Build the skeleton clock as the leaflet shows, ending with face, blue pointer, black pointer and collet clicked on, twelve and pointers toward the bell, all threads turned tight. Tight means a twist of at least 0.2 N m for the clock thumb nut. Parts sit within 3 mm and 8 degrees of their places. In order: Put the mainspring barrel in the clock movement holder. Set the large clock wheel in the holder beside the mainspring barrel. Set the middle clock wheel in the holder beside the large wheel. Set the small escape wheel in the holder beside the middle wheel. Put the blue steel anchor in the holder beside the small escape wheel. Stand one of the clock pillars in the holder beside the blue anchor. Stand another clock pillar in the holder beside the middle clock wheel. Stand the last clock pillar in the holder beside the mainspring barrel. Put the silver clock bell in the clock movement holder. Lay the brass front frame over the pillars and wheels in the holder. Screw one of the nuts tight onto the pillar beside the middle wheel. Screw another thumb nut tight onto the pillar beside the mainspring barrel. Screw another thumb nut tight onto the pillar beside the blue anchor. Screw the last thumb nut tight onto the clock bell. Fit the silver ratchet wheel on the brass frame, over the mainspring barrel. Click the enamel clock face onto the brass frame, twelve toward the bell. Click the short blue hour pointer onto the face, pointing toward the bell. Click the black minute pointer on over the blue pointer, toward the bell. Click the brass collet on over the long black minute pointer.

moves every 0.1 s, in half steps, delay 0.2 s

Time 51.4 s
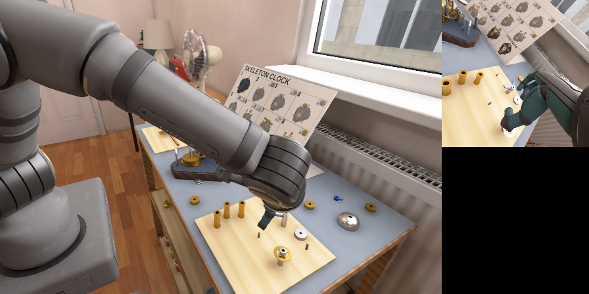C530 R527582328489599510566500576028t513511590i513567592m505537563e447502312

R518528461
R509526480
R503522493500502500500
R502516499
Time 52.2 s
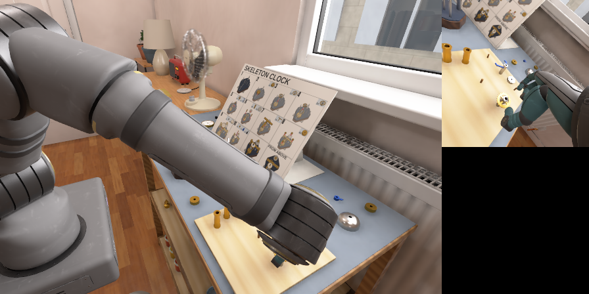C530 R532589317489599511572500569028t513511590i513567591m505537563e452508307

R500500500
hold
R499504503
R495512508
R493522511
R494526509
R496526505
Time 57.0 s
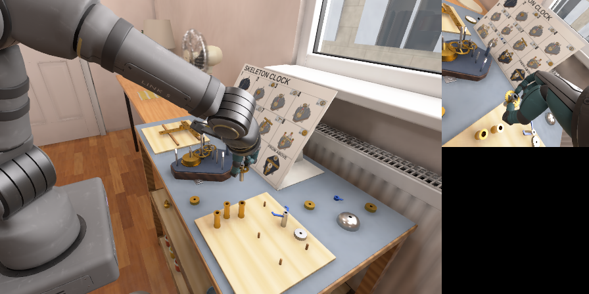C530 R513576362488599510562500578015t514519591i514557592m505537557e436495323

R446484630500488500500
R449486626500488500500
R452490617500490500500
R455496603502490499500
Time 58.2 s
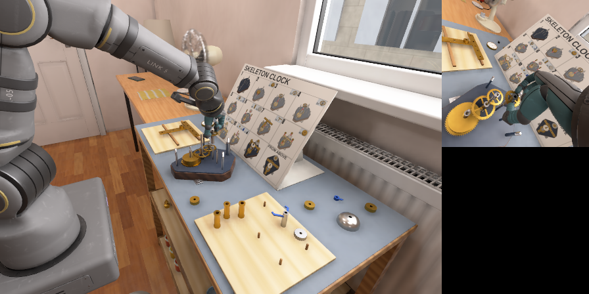C530 R495575403486599508552500586015t514519591i514557592m505537557e435495332

hold
hold
R502500499
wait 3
R499502503
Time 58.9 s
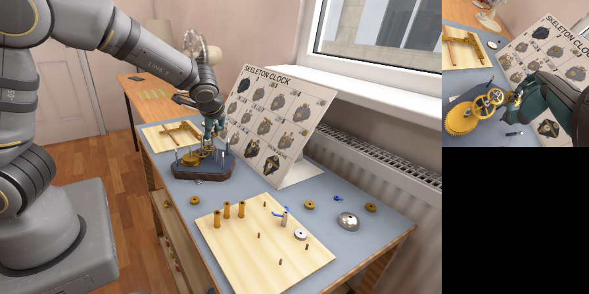C530 R495576403486599508552500586015t514519591i514557592m505537557e436495332

hold
R499504503
R499504503
R501506502
hold
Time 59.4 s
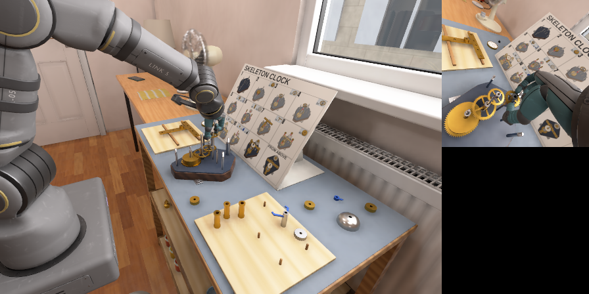C530 R495577404486599508552500586015t514519591i514557592m505537557e436496332

R502506499
hold
R500504500
R500504500
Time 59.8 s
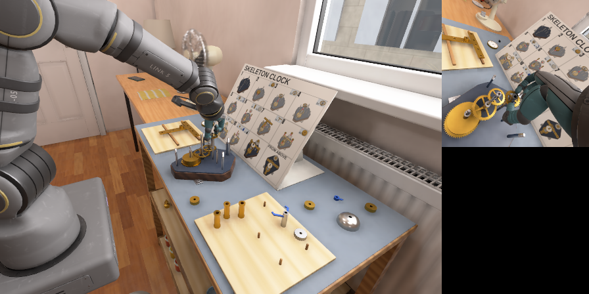C530 R495578404486599508552500586015t514519591i514557592m505537557e437496332

hold
hold
hold
R501502497
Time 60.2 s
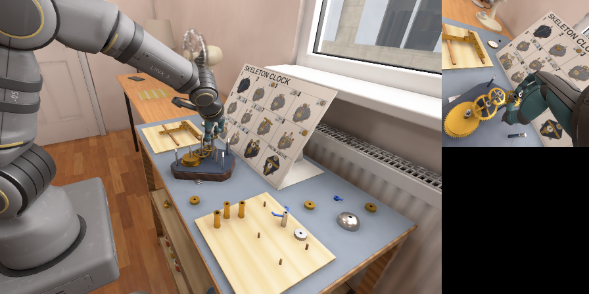C530 R495579404486599508552500586015t514519591i514557592m505537557e437496332

R501506497
R502510496
R503516498
R503522498
R501530497
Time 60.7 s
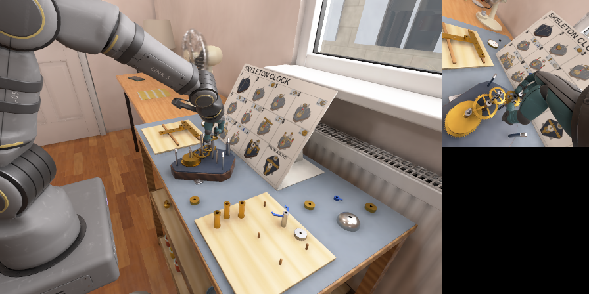C530 R495579404486599508552500586015t514519591i514557592m505537557e437496332

R501536497
R502542499
R502538499
R500530500
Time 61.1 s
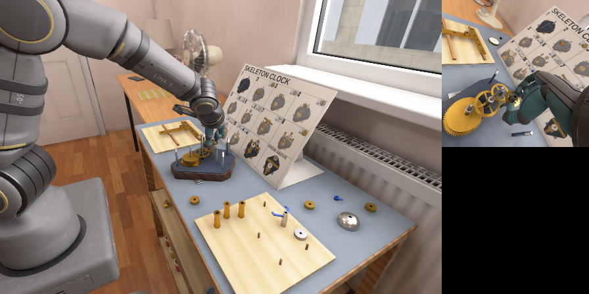C530 R495584403486599508552500586015t514519591i514557592m505537557e440497332

R499518498
R499510498
hold
hold
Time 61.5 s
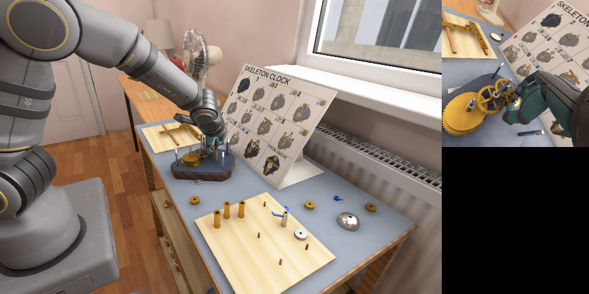C530 R495589403486599508552500586015t514519591i514557592m505537557e443499332

R502500499
hold
hold
hold
hold
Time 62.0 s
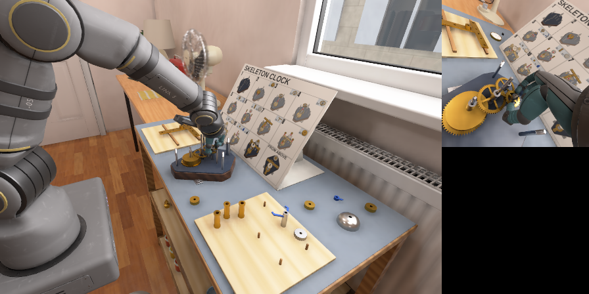C530 R495590403486599508552500586015t514519591i514557592m505537557e444499332

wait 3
Ri500498500
Rt501500500i500500501
Rt500499500i500501500
Rt500498500i500502500
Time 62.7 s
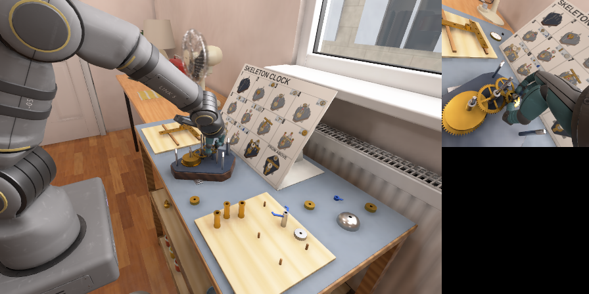C530 R495590403486599508552500586015t514519591i514557592m505537557e444499332

Rt499497500i499503499
Rt499496500i499504500
Rt499495500i499506500m500500502
Rm500500504
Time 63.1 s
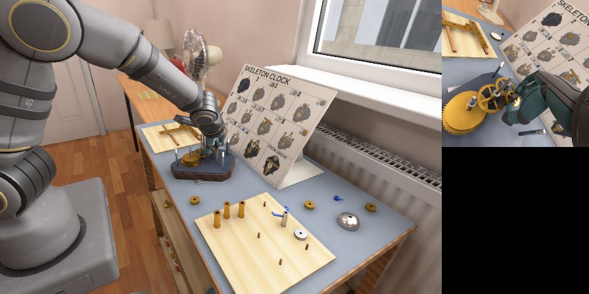C530 R495590403486599508552500586018t514518591i514559592m505537557e444499332

Rm500500504
Rm500500503
hold
R502498499m500500501
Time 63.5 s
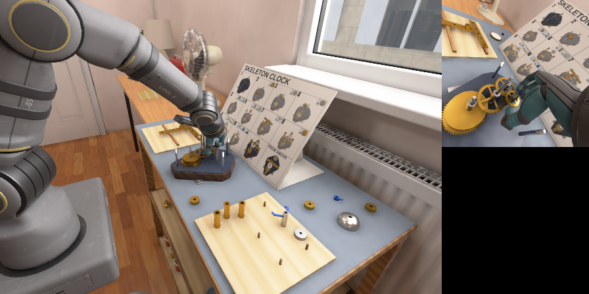C530 R495590403486599508552500586025t513513591i513565592m505537560e444499332

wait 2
R500490500
R500474500
R500456500
R502440499
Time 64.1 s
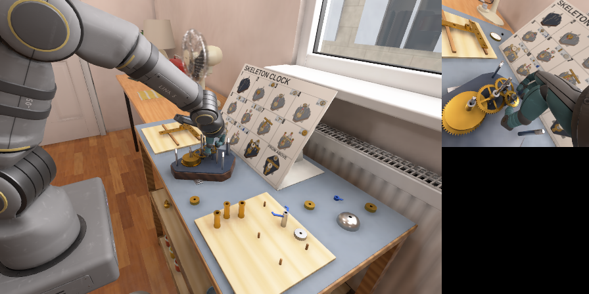C530 R496589403486599508552500586026t513513591i513565592m505537562e444499332

R502438499
R502446499
R500462500
R500478500
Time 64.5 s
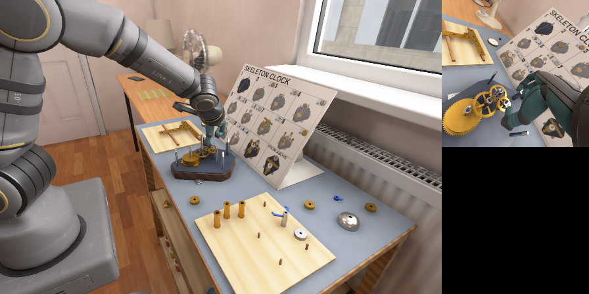C530 R496580403486599508552500586026t513513591i513565592m505537562e439497332

hold
hold
hold
hold
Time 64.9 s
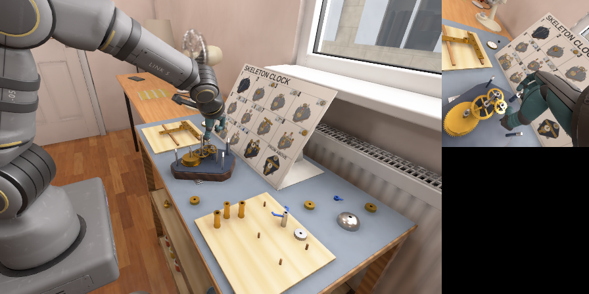C530 R496576403486599508552500586026t513513591i513565592m505537562e436496332

Rt500500501i500501501m500500501
Rt501497506i500506507m500501510
Rt501489512i502515512m499511528
Rt502481512i505520511m499537540
Rt499480507m500549533
Rt500488501i505506501m501538516
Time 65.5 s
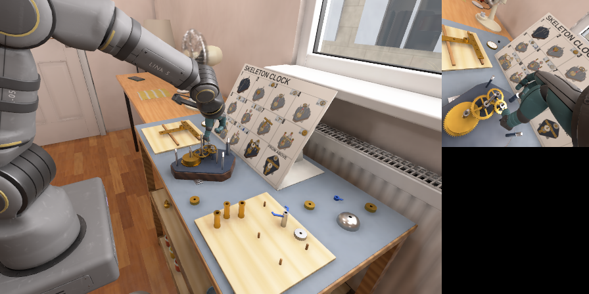C530 R496576403486599508552500586039t514506600i514576602m504540581e436496332

Rt498494499i503503500m501523502
Rm501510499
hold
R502498496t500508501i500495501m500496500
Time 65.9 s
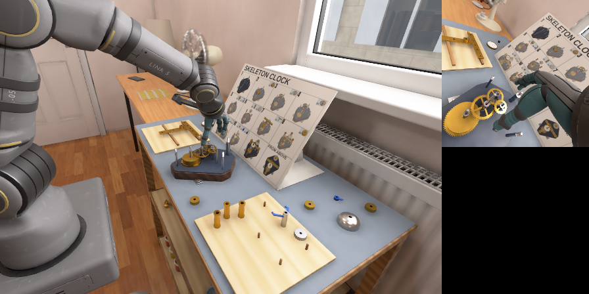C530 R496576403486599508552500586081t513490603i519588605m505585606e436496332

R509492485499500498500t500512502i500490501m500489500
R522488470t500513501i500489500m500488500
R541488444498500497500t500512500m500489500
R557492420497502495500t500510500i501493499m500488500
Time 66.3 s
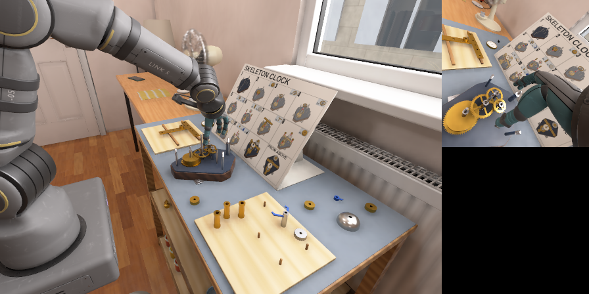C530 R496576402487599508552500586070t513498605i519580607m505581606e436495332

R570498400496502493500t500510500i501489500m500488500
R578502386496502493500t500512500i500488500m500488500
R582506381496500493500t500511500i500488500m500488500
R582508378496500493500t500510500i500489500m500494500
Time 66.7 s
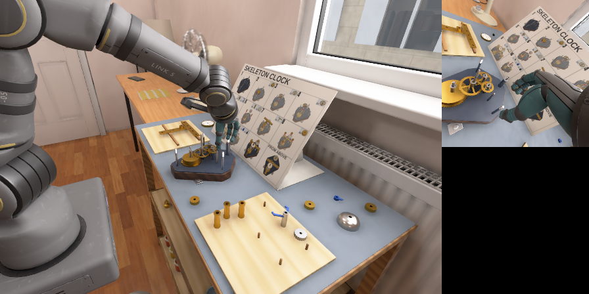C530 R505575389490599506552500585045t513510605i520569606m505567606e436495329

R582512378496500493500t500503500i500495500m500494500
R584516377495502491500t500504500i500496500
R585518379495502491500t500504499i500498499m500496499
R582522381493502493500t500502500i500498500m500499500
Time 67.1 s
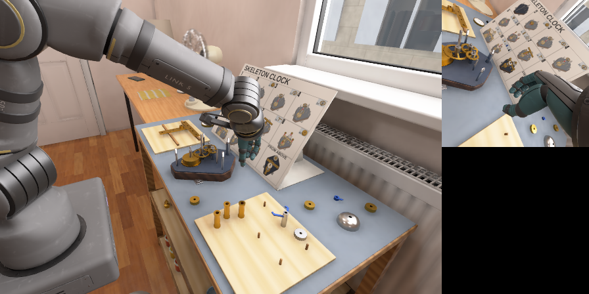C530 R519576369494600504552500585025t513520605i520558606m505558606e441498325

R575524390494502494500
R568528401496500493500
R553530422497500495500e539534464
R538530444
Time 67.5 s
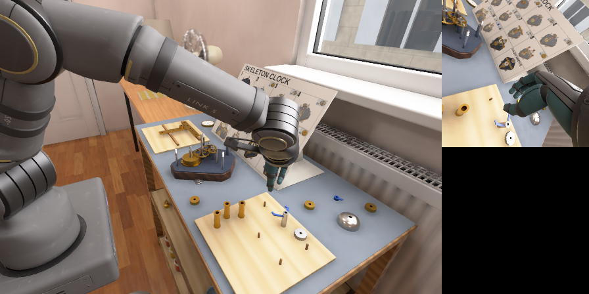C530 R532580350497600501553500585021t513522605i520556605m505556606e449503319

R520528469498502497500
R510524486
R502520496499500498500
R502514499
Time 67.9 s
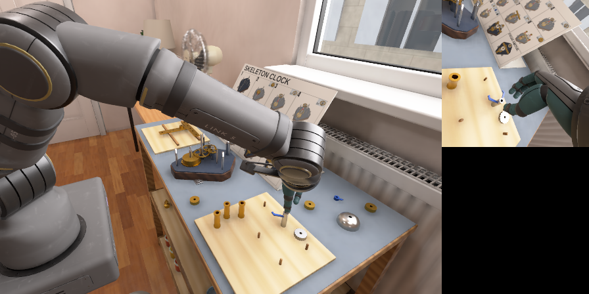C530 R539585341499600500553500585021t513522605i520556606m505556606e455508314

R500508500
hold
hold
hold
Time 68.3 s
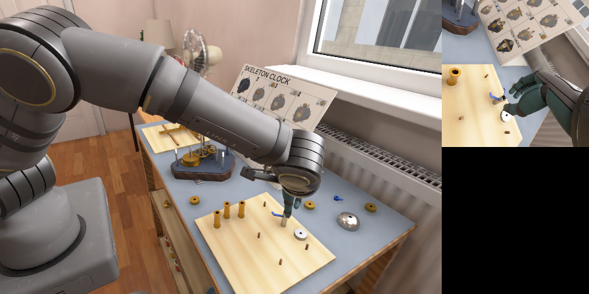C530 R539587341500600500553500585021t513522605i520556606m505556606e456509313

hold
hold
hold
R501500502
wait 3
R496508505500502500500
R494518509500504500500
R494522509
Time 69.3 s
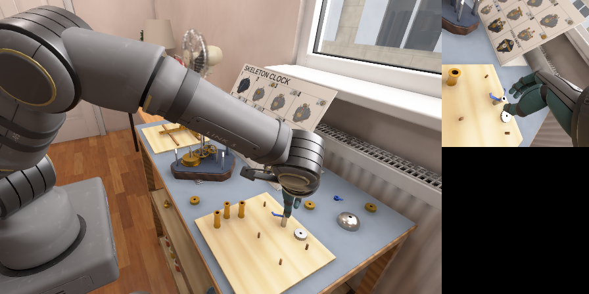C530 R539587341500600500553500585021t513522605i520556606m505556606e456509313

R497522507
R499518503
R501512502
R500506500
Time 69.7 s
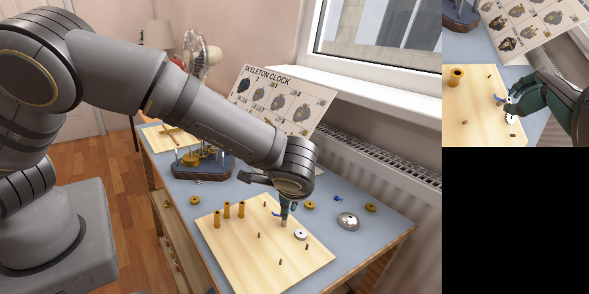C530 R538591342500600500555500584021t513522605i520556606m505556606e456509313

hold
hold
Rt500505500i500495500m500495500
R501504497t500506500i500494500m500494500
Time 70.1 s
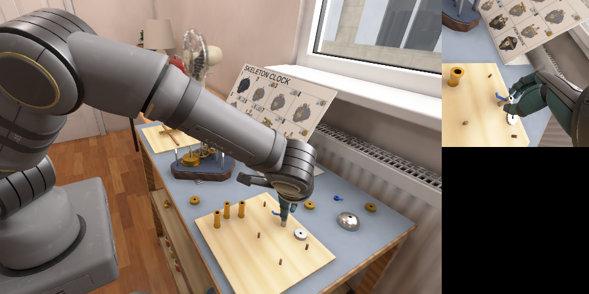C530 R538591343500600500555500584021t513522605i520556606m505556606e457509313

Rt500506500m500494500
R500504496t500506499i500493499m500494499
Rt500506500i500494500m500494500
Rt500505500i500494500m500495500
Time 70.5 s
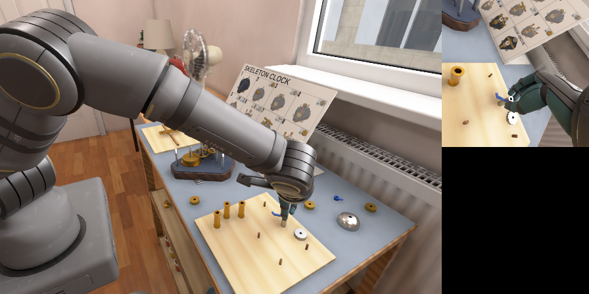C530 R538592342500600500555500584010t513528605i520551606m505550606e457509313

Rt500499500i499500500m500495500
Rt501504499i499497499m500499499
Rt501506498
hold
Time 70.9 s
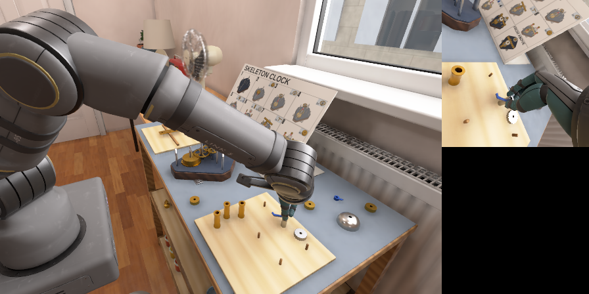C530 R538592342500600500555500584006t512528605i520548606m505545606e457509313

hold
R500486500t500504499i499496499
R498472501
R498460504
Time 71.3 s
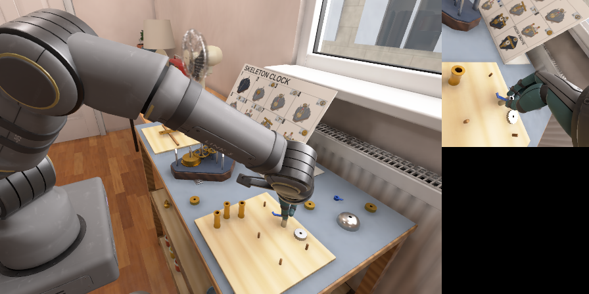C530 R538592342500600500555500584005t513530605i521549606m505546605e457509313

R493452511
R480448531500502500500
R461442555
R443444580
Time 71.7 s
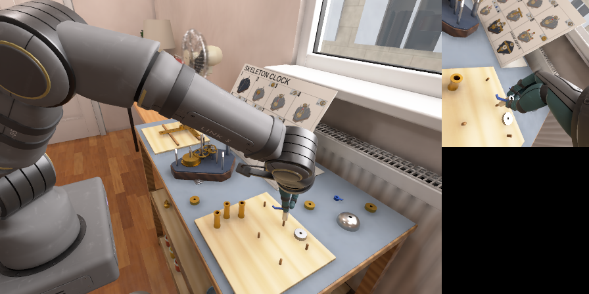C530 R537586343500600500555500584005t512530605i520548606m505546605e455507314

R432448596500502500500
R424454606
R420460611501504502500
R419464612
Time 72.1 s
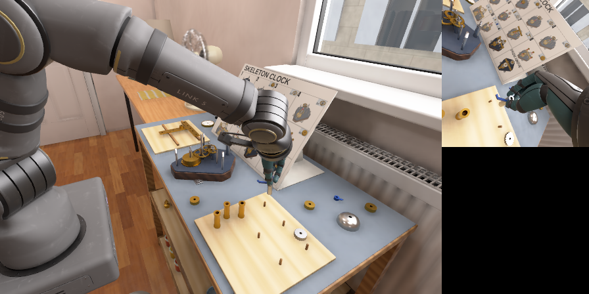C530 R528577356500600500556500583005t512530605i520548606m505546605e446500319

R420470613501504502500
R418474614
R420478613500502500500
R424482606500502500500
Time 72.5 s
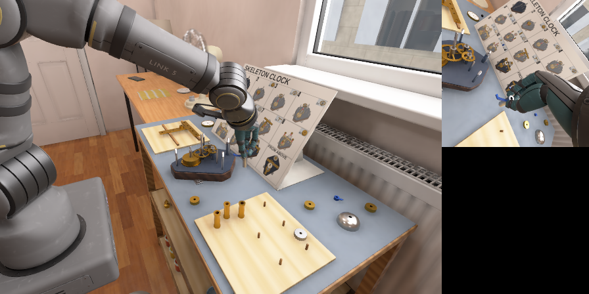C530 R515571375500600500558500582005t512530605i520548606m505546605e435495326

R433490593
R446500573501502502500
R463508554
R480516531
